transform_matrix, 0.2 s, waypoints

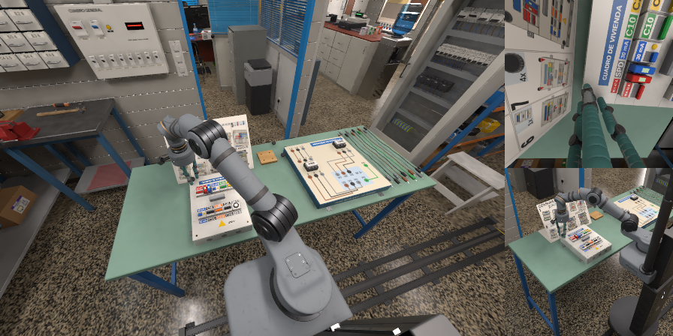R 622 266 74, 1 0 -100, -67 -75 -1, 35. Base. Camera 16 144 736, 65 -21 -73, -30 -95 0
matrix: 0.746 -0.666 0.013 0.622 -0.666 -0.746 0.000 0.266 0.009 -0.009 -1.000 0.074; gripper: 0.035
base: 0.000 0.000 0.000

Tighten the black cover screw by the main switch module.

matrix: 0.972 -0.234 0.011 0.622 -0.234 -0.972 0.001 0.265 0.011 -0.003 -1.000 0.075
